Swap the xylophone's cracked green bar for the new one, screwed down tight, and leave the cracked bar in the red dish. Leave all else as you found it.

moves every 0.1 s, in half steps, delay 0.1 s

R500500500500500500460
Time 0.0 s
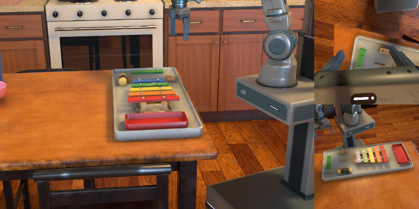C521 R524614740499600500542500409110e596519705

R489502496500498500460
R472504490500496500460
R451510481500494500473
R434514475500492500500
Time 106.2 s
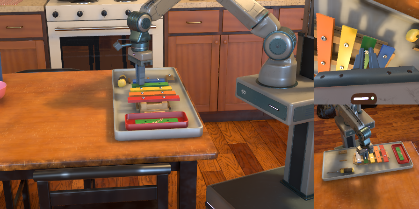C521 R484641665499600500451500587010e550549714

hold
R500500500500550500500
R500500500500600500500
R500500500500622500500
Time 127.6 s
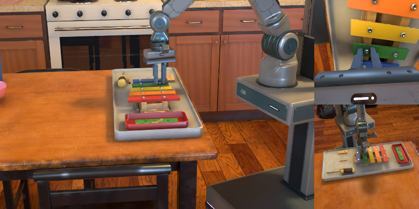C521 R502641667499600500405499468018e573530673

R500500500500376500500
R500500500500376500500
R500500500500376500500
R500498500500376500500
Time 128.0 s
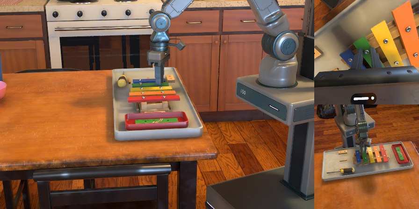C521 R502641667499600500476499403018e571530679

R500498500500376500500
R500500500500378500500
R500500500500378500500
R500500500500376500500
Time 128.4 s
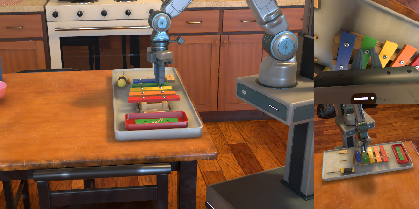C521 R502641667499600499551500414018e570529685

R500500502500376500500
R500500502500376500500
R500500500500376500500
R500500500500376500500
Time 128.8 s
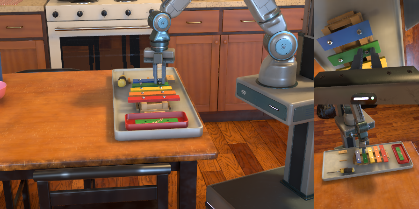C521 R502641667499600499600501497018e569530692

R500500500500376500500
R500500500500376502500
R500500500500376502500
R500500500500376500500
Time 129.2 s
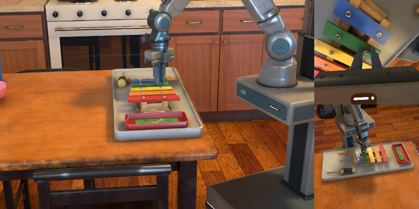C521 R502641667499600500573501568018e567531698

R500500500500378500500
R500500500500378500500
R502500500500384500500
R500500500500426500500
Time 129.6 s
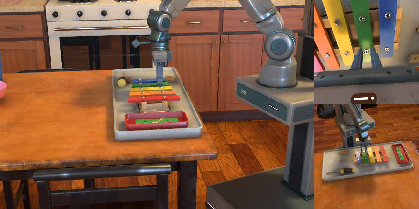C521 R502641667499600500482500598018e565534706

R500500500500472500500
hold
R500500500500500500500
R500500500500508500482
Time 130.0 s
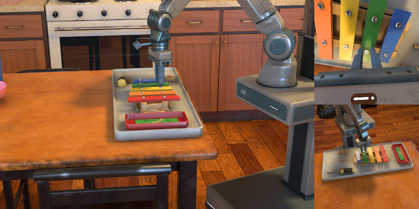C521 R502641667499600500461500592018e564535709

R500500500500550500500
R500500500500596500500
R500500500500620500500
R500500500500622500500
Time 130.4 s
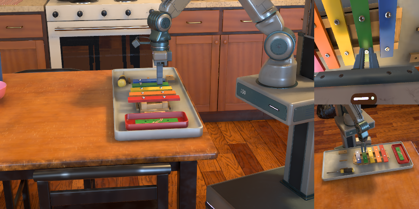C521 R502641667499600500505500600010e565534706

R500500500500624500500
R500500500500624500500
R500500502500624500500
R500500502500624500500
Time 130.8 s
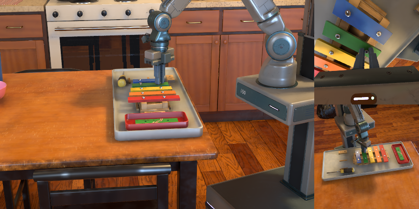C521 R502641667499600499581501559010e567531698

R500500502500624500500
R500500502500624500500
R500500502500622498500
R500500502500622498500
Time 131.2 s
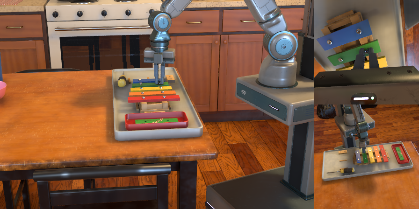C521 R502641667499600499597501474010e569530691

R500500502502624500500
R500500502502624500500
R500500502500624500500
R500500500500624500500
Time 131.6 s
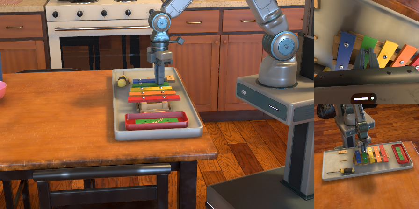C521 R502641667499600500541500409010e570529685

R500500500500624500500
R500500500500624500500e503500477
R500500500500624500500
R500500500500624500500
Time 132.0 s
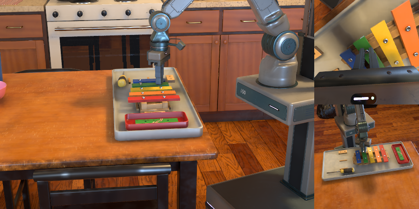C521 R502641667499600500464499407010e572529679

R500500500500624500500
R500500500500624500500
R500500500500624500500
R500500500500622500500
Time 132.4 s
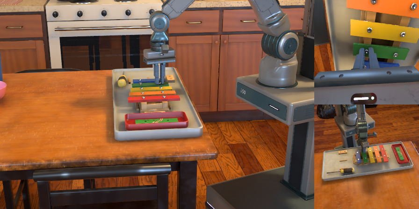C521 R502641667499600500405499469010e573530673

R500500500500622500500
R500500500500624500500
R500500500500624500500
R500500500500616500500
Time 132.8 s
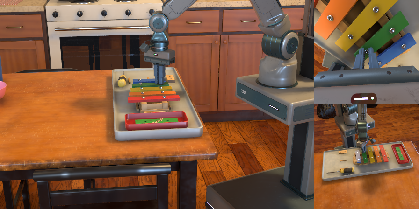C521 R502641667500600499423500564010e574532666

R500500500500574502500
R500500500500520502510
R500500500500456500508
R500500500502406500500
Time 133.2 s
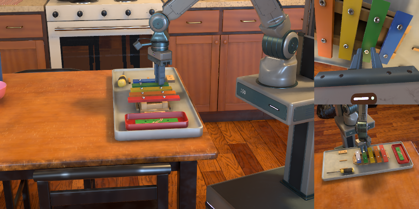C521 R502641667499600499452500588020e575533661

R500500502500380500500
R500498502500376500500
R500498502500376500500
R500500498500376500500
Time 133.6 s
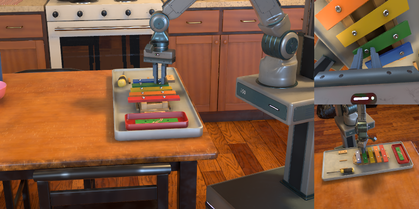C521 R502641667499600499406500534018e574531667

R500500500500376500500
R500500500500376500500
R500500500500376500500
R500500500500376500500
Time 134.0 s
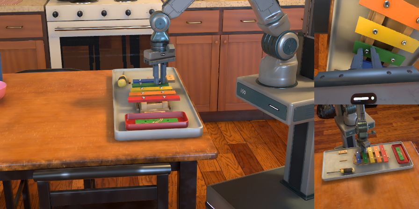C521 R502641667499600499421499439018e572530674

R500498500500376500500
R500498500500376500500
R500500500500376500500
R500500500500378500500
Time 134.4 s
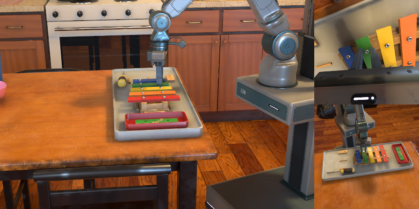C521 R502641667499600499498499400018e571529681

R500500500500378500500
R500500500500376500500
R500500500500376500500
R500500500500376500500
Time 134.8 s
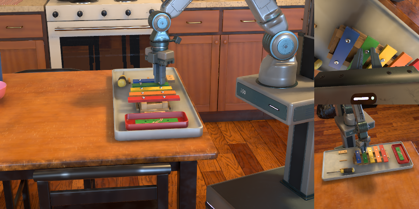C521 R502641667499600499577500436018e570529687

R500500500500376500500
R500500502500376500500
R500500502500376502500
R500500500500376502500
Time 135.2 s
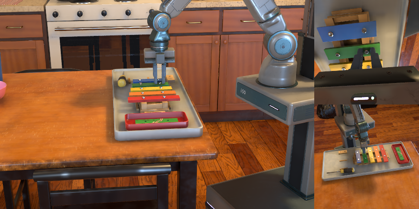C521 R502641667500600499600500508018e568530693

R500500498500376500500
R500500500500376500500
R500500500500378500500
R500500500500378500500
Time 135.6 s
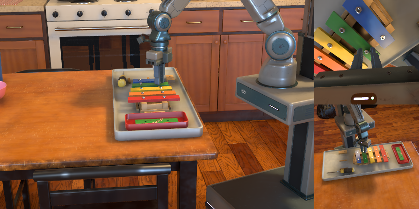C521 R502641667499600500546501589018e566532700

R500500500500376500500
R500500500500384500500
R500500500500426500500
R500498500500472500500
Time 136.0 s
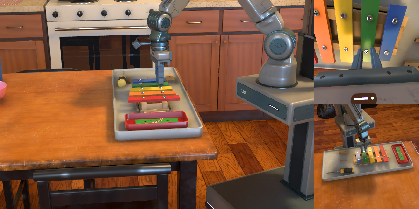C521 R502641667499600500466500594018e564534708

hold
R500500500500500500500
R500502500500508500482
R500502500500550500500
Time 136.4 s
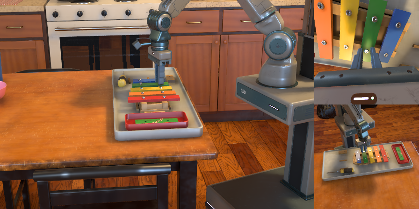C521 R502641667499600500461500592018e564535709

R502500500500596500500
R500500502500620500500
R500500502500624500500
R500500500500624500500
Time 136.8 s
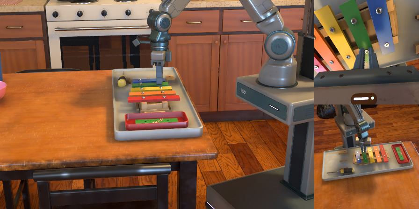C521 R502641667499600500516500599009e565533704

R500500500500624500500
R500500500500622500500
R500500500500622500500
R500500502500624500500
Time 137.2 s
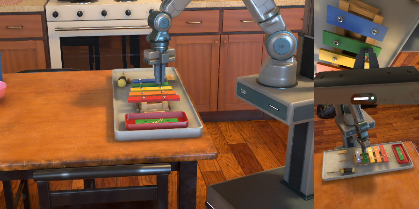C521 R502641667499600499592501540009e567531696

R500500502500624500500
R500500502500624498500
R502500502500624498500
R502500502502624500500
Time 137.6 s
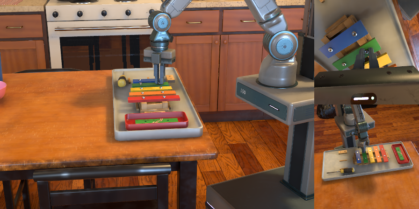C521 R502641667499600499593501464009e569529690

R502500500502622500500
R502500500500622498500
R502500500500624498500
R500500500500624500500
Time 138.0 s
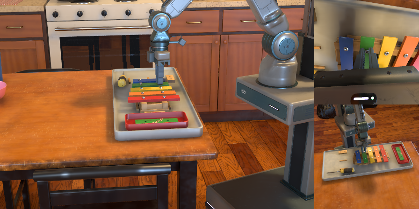C521 R502641667499600499520500402009e571529683

R500500502500624500500e505502479
R500500502500624500500
R500500502500624500500
R500500502500622500500
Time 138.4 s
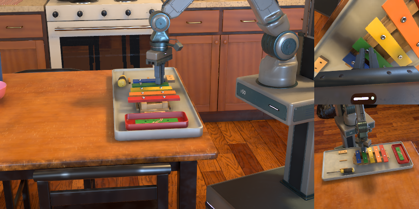C521 R502641667499600499436499423009e572530678

R500500500500622500500
R502500500500624500500
R502500500500624500500
R502500500500624500500
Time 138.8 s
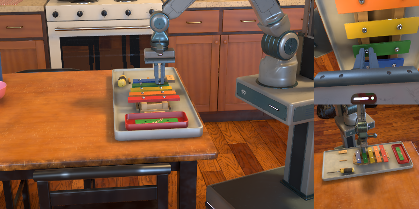C521 R502641667499600499400499501009e573530671

R500500500500624500500
R500500502500624500500
R500500502500622500500
R500500502500622500500
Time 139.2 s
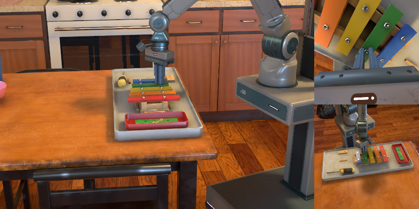C521 R502641667499600499438500579009e574532664

R502500500500616500500
R502500500502574500500
R500500500502528498500
R500500500500504498500
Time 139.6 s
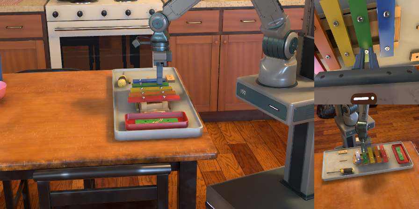C521 R502641667499600499498501600009e576535656

hold
R500500500500500502510
R500500500500500500509
hold
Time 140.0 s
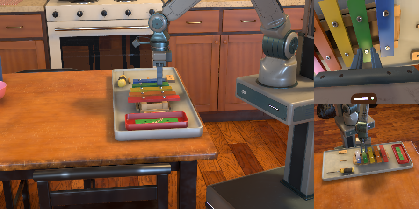C521 R502641667499600499500501600019e575535656

hold
R500498500500498500500e503502493
R500480502500494500500e511498490
R500466500500482500500e517494493
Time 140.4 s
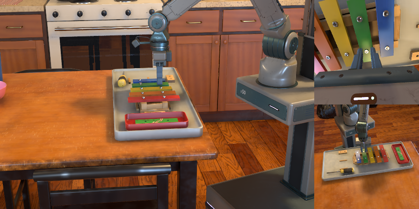C521 R502641667500600499499501600018e575535656

R496470499500444500500e510490511
R492488499500408500500
R488498500500388500500
R488500500500384500500e486488544
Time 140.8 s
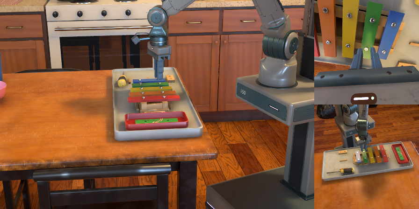C521 R501636667499600499454500589018e577533658

R490500499500382500500e486490542
R490500499500382500500
R490498499500384500500
R490500497500384500500
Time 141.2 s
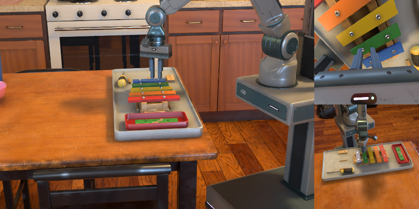C521 R499636666499600500403499524018e574532666

R490500499500384500500
R490500499500382500500
R488498500500382500500
R488500500500384500500
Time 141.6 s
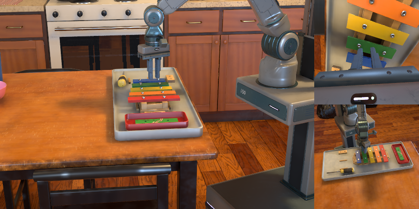C521 R497636666499600500418499443018e572531672

R490500497500384500500
R490500497500384500500
R490500499500384500500
R490500499500382500500
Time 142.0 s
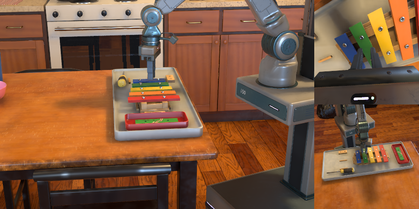C521 R494636666499600500487499401018e569531678

R490500499500382500500
R490500499500384500500
R490500499502384500500
R490500499502382500500
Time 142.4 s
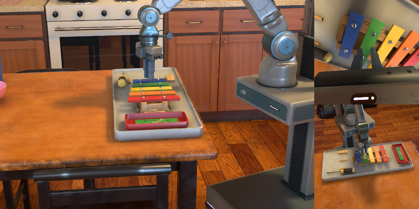C521 R492636666499600499565500424018e566532683

R490500499500382500500
R488500500500384500500
R488500500500384500500
R490500497500384500500
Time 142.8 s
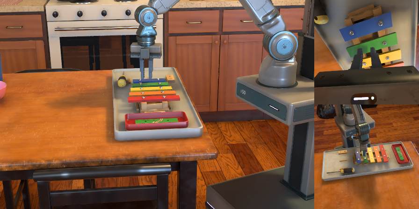C521 R490636666499600500599501488018e563534689

R490500499500384500500
R490500499500382500500
R490500499500382500500
R490500499500384500500
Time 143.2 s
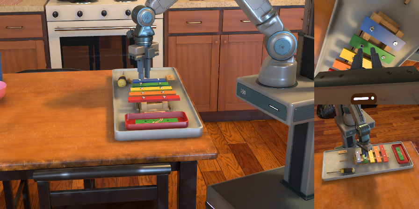C521 R488636666499600500575501566018e560536695

R490500497500384500500
R490502497500384500500
R490506499500394500500
R492510499500410500500
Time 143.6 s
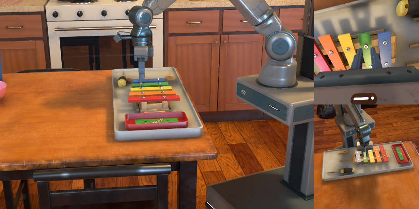C521 R486636665499600500491500600018e556540702

R494508499500446500500
Re494508513
hold
R502500500500500500500
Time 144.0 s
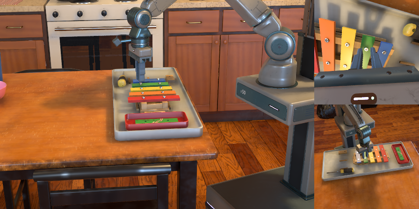C521 R484637665499600500459500591018e554543706

R500504500
R500514500e494510511
R500524500e486518518
R500520500
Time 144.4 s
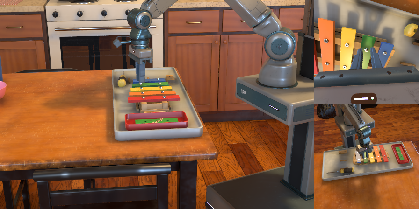C521 R485639665499600500459499591018e553544707

R500508500498500500482
hold
R502500500500500500500
hold
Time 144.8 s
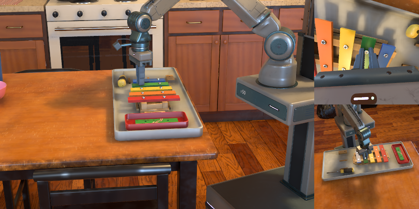C521 R484641665499600499459500591010e552545709

R502500500500508500500
R502500500500550500500
R502500500500594500500
R502500500500618498500
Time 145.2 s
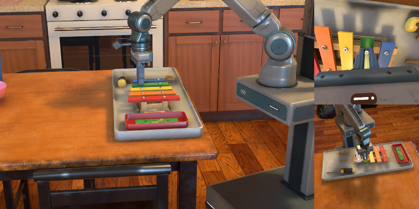C521 R484641665499600500472500596010e552545707

R502500500500624498500
R502500500500626500500
R502500500500626500500
R502500500500624498500
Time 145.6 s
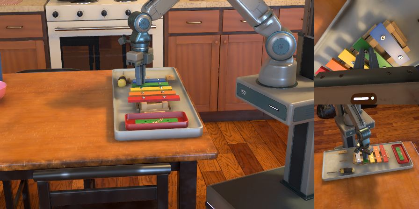C521 R484641665499600499564501577010e555541700

R502500500500624498500
R502500500500624500500
R502500502500624500500
R502500502500624498500
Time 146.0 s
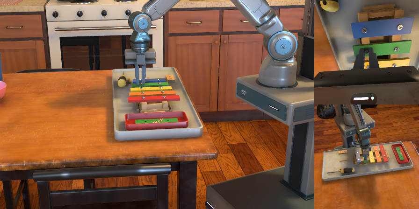C521 R484641665498600499600501499010e557539692

R502500502500624498500
R502500500500624498500
R502500500500624498500
R502500500500624498500
